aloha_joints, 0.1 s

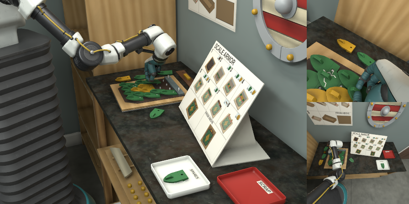R joints 21 35 76 70 -92 -62, 439 -370 39, -15 7 -99, 48 88 -1, 0, tips 17 36 106, 19 55 108, 7 45 63, -10 42 56, -22 41 51. Torso joints 456. Base. Camera -687 -1567 748, 62 65 -44, 71 -71 -4
[0.362, 0.610, 1.327, 1.220, -1.614, -1.085, 0.00, 0.017, 0.036, 0.106, 0.019, 0.055, 0.108, 0.007, 0.045, 0.063, -0.010, 0.042, 0.056, -0.022, 0.041, 0.051, 0.456, 0.000, 0.000, 0.000]

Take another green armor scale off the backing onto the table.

[0.360, 0.626, 1.359, 1.238, -1.626, -1.057, 0.00, 0.020, 0.058, 0.090, 0.024, 0.033, 0.090, 0.007, 0.045, 0.063, -0.011, 0.043, 0.055, -0.021, 0.041, 0.051, 0.456, 0.000, 0.000, 0.000]
